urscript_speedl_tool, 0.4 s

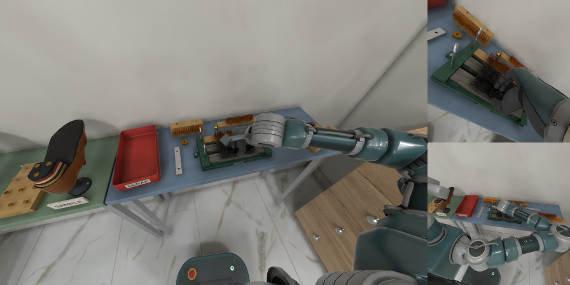R 92 438 352, -1 100 0, -23 0 97, 24, tips 15 29 123, 23 68 125, 6 68 124, -10 40 64, -21 39 57. Base. Camera 1297, 0 75 67, 100 0 0

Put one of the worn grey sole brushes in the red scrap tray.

speedl(in_tool([0.000, 0.002, -0.084, 0.00, 0.00, 0.00]), a=5)
rq_move(231)
set_thumb([0.001, 0.009, -0.001])
set_index([-0.001, -0.011, -0.002])
set_middle([0.000, -0.007, 0.001])
set_ring([0.000, 0.000, -0.011])
set_little([0.002, 0.001, -0.007])
set_base([0.000, 0.000, 0.000])
